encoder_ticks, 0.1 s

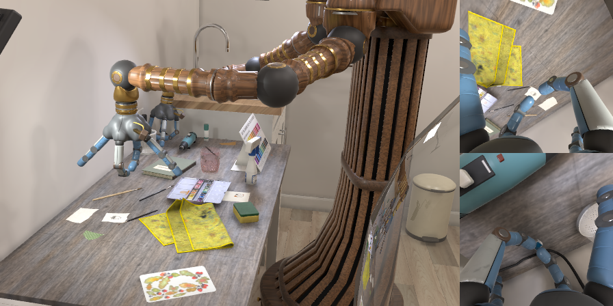R joints 57 61 -86 72 64 -75 7, 780 -446 20, 14 8 -99, 98 14 15, 9, tips 0 -15 163, 140 0 162, 0 14 163, -138 0 164. L joints 63 82 -90 85 82 -89 -78, 724 498 219, 0 0 -100, 17 99 0, 20, tips 0 20 163, 146 0 157, 0 -20 163, -146 0 157. Torso joints 345. Base. Camera 417 1830 749, 1 -95 -33, -100 -2 3
2691,2746,1068,2867,2775,1189,2124,9,0,-15,163,140,0,162,0,14,163,-138,0,164,2763,2983,1030,3015,2984,1031,1166,20,0,20,163,146,0,157,0,-20,163,-146,0,157,345,0,0,2048

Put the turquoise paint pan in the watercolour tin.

2740,2753,1052,2972,2772,1152,2171,6,0,-14,162,137,0,165,0,12,162,-136,0,165,2764,2983,1030,3016,2984,1031,1166,20,0,20,163,146,0,157,0,-20,163,-146,0,157,345,0,0,2048
